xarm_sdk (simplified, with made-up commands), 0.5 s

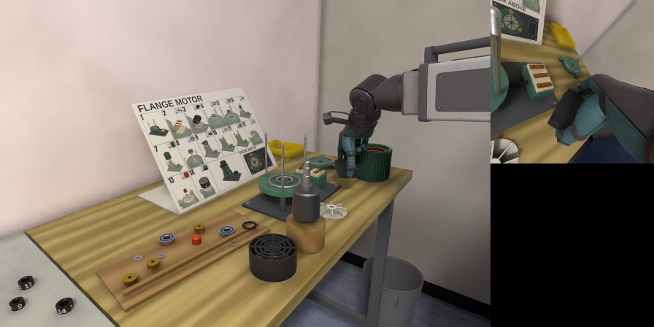R 569 -290 900, 0 0 -100, 52 -85 0, 75, tips 16 4 123, 24 95 122, 7 93 123, -8 28 65, -16 31 56. Base. Camera 296 501 1194, 58 -74 -33, -80 -60 -4
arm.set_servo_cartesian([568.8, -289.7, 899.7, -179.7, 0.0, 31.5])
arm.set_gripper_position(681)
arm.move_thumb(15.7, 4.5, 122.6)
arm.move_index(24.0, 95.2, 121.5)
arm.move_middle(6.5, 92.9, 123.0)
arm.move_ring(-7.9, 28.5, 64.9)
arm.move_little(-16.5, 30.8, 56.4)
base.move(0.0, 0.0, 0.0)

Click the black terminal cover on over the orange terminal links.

arm.set_servo_cartesian([599.7, -286.3, 923.3, -179.9, -0.1, 52.5])
arm.set_gripper_position(546)
arm.move_thumb(17.4, 35.6, 118.2)
arm.move_index(23.4, 83.8, 123.2)
arm.move_middle(6.1, 73.5, 121.0)
arm.move_ring(-8.1, 28.5, 63.2)
arm.move_little(-15.8, 30.9, 57.2)
base.move(-0.1, 0.2, 0.0)
